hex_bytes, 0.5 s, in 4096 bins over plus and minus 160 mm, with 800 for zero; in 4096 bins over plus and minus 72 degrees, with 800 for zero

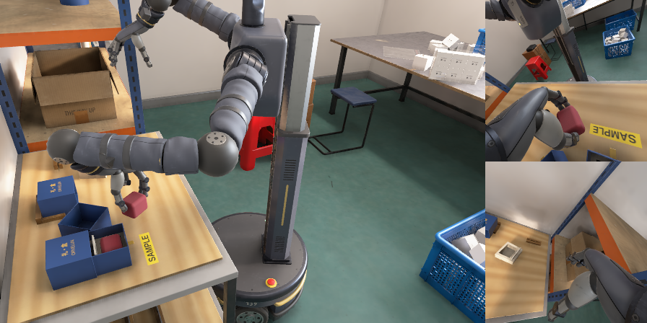R -348 363 1138, 0 100 0, -100 0 1, 96, tips 15 -12 123, 21 106 124, 4 106 125, -13 107 122, -28 104 102. L -252 570 699, 19 98 -10, -47 0 -88, 51, tips 15 -12 125, 23 -78 125, 6 -78 125, -10 -42 56, -22 -42 51. Base. Camera 676, 2 54 84, 100 -4 0

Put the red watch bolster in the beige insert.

80080080080080080000080080080080080080080080080080080080080080080039E6296E67988009D89EA8008008008008008008008008008057EA7F5800800800800800800
